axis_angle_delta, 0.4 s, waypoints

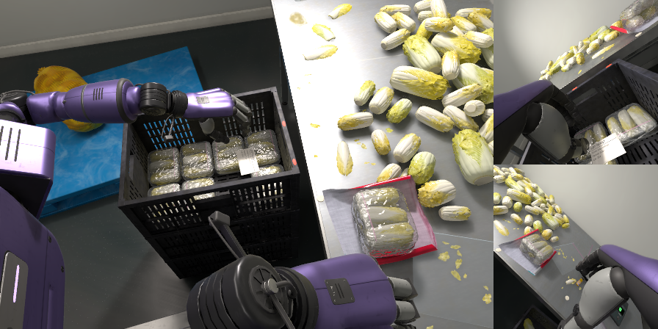R 661 -66 1114, 0 0 -100, 100 0 0, 168, tips 26 -19 216, 37 182 218, 7 183 219, -22 184 213, -49 181 180. L 599 675 776, 27 0 -96, -96 -2 -27, 50, tips 26 -44 217, 37 -120 220, 7 -120 219, -22 -120 213, -48 -124 191. Camera 540 -203 1822, 5 57 -82, 96 -25 -11

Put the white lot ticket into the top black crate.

right position: 0.1 0.0 0.0; rotation: 0.45 -0.89 -0.10 0.2; thumb: 0.0 0.0 0.0
left position: -1.0 0.3 9.0; rotation: 0.32 0.22 -0.92 0.5; gripper: 5.0; thumb: 0.0 0.0 0.0; index: 0.0 0.0 0.0; middle: 0.0 -0.1 0.0; ring: 0.0 0.0 0.0; little: -0.1 -0.1 0.0
